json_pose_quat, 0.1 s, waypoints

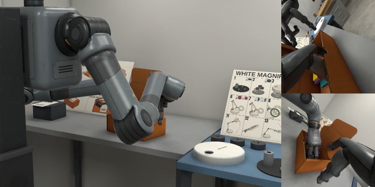R 515 -142 114, 28 32 -91, 59 69 42, 96, tips 17 -13 122, 29 103 125, 6 107 125, -13 40 67. L 526 -22 14, 29 -2 -96, -4 100 -4, 96, tips 17 15 120, 29 -108 123, 6 -107 125, -13 -40 67. Base. Camera -765 -1060 494, 77 60 -19, 62 -79 1
{"right": {"position": [0.515, -0.142, 0.114], "rotation": [0.076, 0.336, 0.916, 0.203], "gripper": 0.096, "thumb": [0.017, -0.013, 0.122], "index": [0.029, 0.103, 0.125], "middle": [0.006, 0.107, 0.125], "ring": [-0.013, 0.040, 0.067]}, "left": {"position": [0.526, -0.022, 0.014], "rotation": [0.147, -0.022, 0.989, -0.015], "gripper": 0.096, "thumb": [0.017, 0.015, 0.120], "index": [0.029, -0.108, 0.123], "middle": [0.006, -0.107, 0.125], "ring": [-0.013, -0.040, 0.067]}, "base": [0.000, 0.000, 0.000]}

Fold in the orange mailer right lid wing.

{"right": {"position": [0.518, -0.142, 0.112], "rotation": [0.075, 0.338, 0.916, 0.203], "thumb": [0.017, -0.013, 0.121], "index": [0.029, 0.107, 0.123], "middle": [0.006, 0.108, 0.124]}, "left": {"position": [0.528, -0.020, -0.001], "rotation": [0.144, -0.021, 0.989, 0.005], "thumb": [0.017, 0.017, 0.119], "index": [0.029, -0.112, 0.121]}}
